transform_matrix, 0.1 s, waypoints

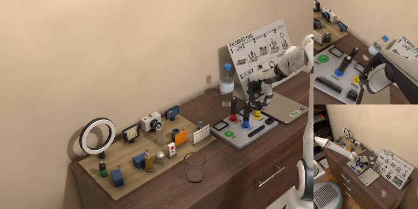R 556 -356 888, 0 0 -100, 100 1 0, 13, tips 22 42 176, 22 91 178, 10 63 98, -14 59 88, -31 57 79. Base. Camera -320 829 1862, 67 -49 -55, -62 -78 -7
matrix: -0.006 1.000 -0.002 0.556 1.000 0.006 0.003 -0.356 0.003 -0.002 -1.000 0.888; gripper: 0.013; thumb: 0.022 0.042 0.176; index: 0.022 0.091 0.178; middle: 0.010 0.063 0.098; ring: -0.014 0.059 0.088; little: -0.031 0.057 0.079
base: 0.000 0.000 0.000

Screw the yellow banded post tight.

matrix: -0.005 1.000 -0.002 0.556 1.000 0.005 0.002 -0.356 0.002 -0.002 -1.000 0.889; gripper: 0.010; thumb: 0.007 0.046 0.176; index: 0.036 0.087 0.178; little: -0.030 0.058 0.079
